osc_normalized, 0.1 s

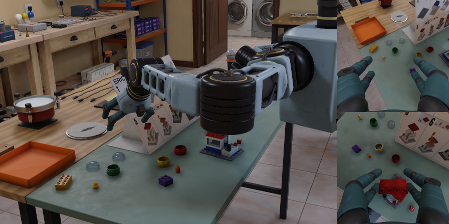R 444 -29 157, 40 39 -83, 70 -71 0, 44, tips 19 -30 131, 19 30 131, -19 37 132, -19 -37 132. L 441 358 260, 66 -22 -72, -32 -95 0, 85, tips 19 51 131, 19 -50 131, -19 -50 131, -19 50 131. Base. Camera -382 1065 669, 64 -68 -35, -74 -67 -4

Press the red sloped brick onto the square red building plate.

[0.021, -0.027, -0.003, 0.000, -0.006, -0.112, 0.21, 0.000, 0.000, 0.000, 0.000, 0.000, 0.000, 0.000, -0.010, -0.006, 0.000, 0.006, -0.003, 0.000, 0.000, 0.000, 0.000, 0.000, 0.000, -0.52, 0.000, 0.000, 0.000, 0.000, 0.000, 0.000, 0.000, 0.000, 0.000, 0.000, 0.000, 0.000, 0.000, 0.000, 0.000]
